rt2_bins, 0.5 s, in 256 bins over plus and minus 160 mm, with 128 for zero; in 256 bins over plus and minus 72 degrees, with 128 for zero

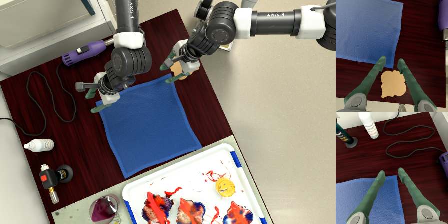R 854 -329 76, 43 -43 -80, -71 -70 0, 41. L 651 -115 75, 35 -36 -87, -71 -70 0, 38. Camera 866 -14 1000, -9 -5 -99, -37 93 -1

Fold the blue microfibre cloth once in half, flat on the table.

0 127 129 91 128 128 128 171 128 128 92 128 128 128 177
